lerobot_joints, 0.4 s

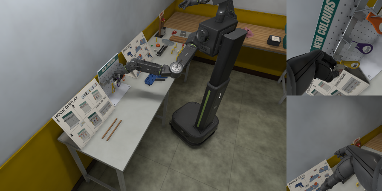R joints 120 45 -83 134 -112 70 -36, 429 -11 554, 28 79 -54, 93 -37 -7, 81, tips 13 -10 103, 18 89 104, 3 90 105, -11 90 102, -24 88 86. L joints -38 59 56 77 50 -48 -15, 293 787 235, -7 43 -90, -90 -41 -13, 4, tips 11 -32 103, 20 -48 105, 5 -49 105, -9 -36 47, -19 -35 42. Torso joints 821. Base. Camera -674 1319 1154, 55 -45 -70, -63 -77 0
{"right_j1.pos": 120.2, "right_j2.pos": 45.1, "right_j3.pos": -82.9, "right_j4.pos": 133.7, "right_j5.pos": -111.8, "right_j6.pos": 69.8, "right_j7.pos": -35.5, "right_grip.pos": 100, "right_thumb_x.pos": 12.5, "right_thumb_y.pos": -10.4, "right_thumb_z.pos": 103.3, "right_index_x.pos": 17.8, "right_index_y.pos": 89.0, "right_index_z.pos": 104.3, "right_middle_x.pos": 3.3, "right_middle_y.pos": 89.6, "right_middle_z.pos": 105.3, "right_ring_x.pos": -10.6, "right_ring_y.pos": 89.9, "right_ring_z.pos": 102.2, "right_little_x.pos": -23.7, "right_little_y.pos": 87.8, "right_little_z.pos": 85.8, "left_j1.pos": -37.8, "left_j2.pos": 59.0, "left_j3.pos": 55.7, "left_j4.pos": 77.3, "left_j5.pos": 49.9, "left_j6.pos": -48.5, "left_j7.pos": -15.5, "left_grip.pos": 5, "left_thumb_x.pos": 11.2, "left_thumb_y.pos": -32.0, "left_thumb_z.pos": 103.2, "left_index_x.pos": 19.7, "left_index_y.pos": -48.5, "left_index_z.pos": 105.2, "left_middle_x.pos": 5.5, "left_middle_y.pos": -49.1, "left_middle_z.pos": 104.5, "left_ring_x.pos": -8.7, "left_ring_y.pos": -36.2, "left_ring_z.pos": 46.9, "left_little_x.pos": -18.8, "left_little_y.pos": -35.3, "left_little_z.pos": 42.4, "t1.pos": 821.5, "forward.pos": 0.0, "left.pos": 0.0, "turn_left.pos": 0.0}

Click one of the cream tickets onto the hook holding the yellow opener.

{"right_j1.pos": 120.3, "right_j2.pos": 45.0, "right_j3.pos": -82.8, "right_j4.pos": 133.5, "right_j5.pos": -111.6, "right_j6.pos": 69.8, "right_j7.pos": -35.7, "right_grip.pos": 100, "right_thumb_x.pos": 12.5, "right_thumb_y.pos": -10.3, "right_thumb_z.pos": 103.3, "right_index_x.pos": 17.8, "right_index_y.pos": 89.0, "right_index_z.pos": 104.3, "right_middle_x.pos": 3.3, "right_middle_y.pos": 89.6, "right_middle_z.pos": 105.3, "right_ring_x.pos": -10.6, "right_ring_y.pos": 89.9, "right_ring_z.pos": 102.2, "right_little_x.pos": -23.7, "right_little_y.pos": 87.8, "right_little_z.pos": 85.8, "left_j1.pos": -38.5, "left_j2.pos": 59.2, "left_j3.pos": 57.5, "left_j4.pos": 78.1, "left_j5.pos": 50.5, "left_j6.pos": -50.6, "left_j7.pos": -16.0, "left_grip.pos": 0, "left_thumb_x.pos": 19.3, "left_thumb_y.pos": -69.0, "left_thumb_z.pos": 78.6, "left_index_x.pos": 15.2, "left_index_y.pos": -26.5, "left_index_z.pos": 94.0, "left_middle_x.pos": 3.6, "left_middle_y.pos": -29.1, "left_middle_z.pos": 93.4, "left_ring_x.pos": -8.8, "left_ring_y.pos": -36.6, "left_ring_z.pos": 47.4, "left_little_x.pos": -17.8, "left_little_y.pos": -34.5, "left_little_z.pos": 43.1, "t1.pos": 820.7, "forward.pos": 0.0, "left.pos": -0.2, "turn_left.pos": 0.0}
